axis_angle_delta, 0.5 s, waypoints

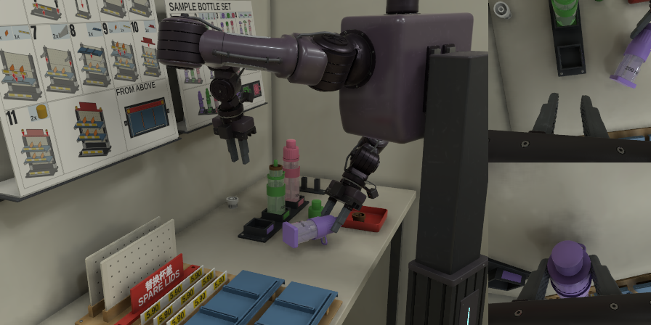R 237 28 56, 10 59 -80, -99 16 -1, 49. L 400 209 253, 5 -23 -97, -98 -20 0, 28. Base. Camera -659 1030 632, 75 -59 -28, -63 -78 -3

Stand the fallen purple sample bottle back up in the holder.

right position: 4.1 -1.5 4.3; rotation: -0.59 -0.04 0.80 32.8; gripper: 4.0
left position: 0.0 0.0 0.0
base: 0.0 0.0 0.0
